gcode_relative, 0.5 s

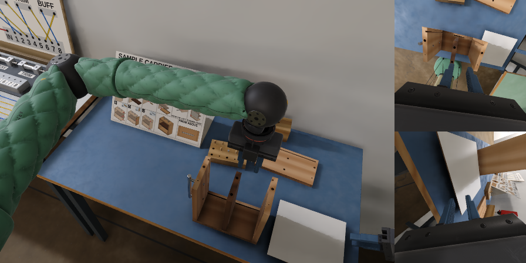R 652 -460 46, 1 87 -50, 1 50 87, 26. L 594 -96 338, 0 -1 -100, 0 -100 1, 30. Base. Camera 180 -124 931, 60 24 -76, 38 -93 0

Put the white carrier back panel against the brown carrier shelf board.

T1 G91 G1 X1.6 Y31.4 Z-16.7 A0.1 B0.0 C0.5 S25.8
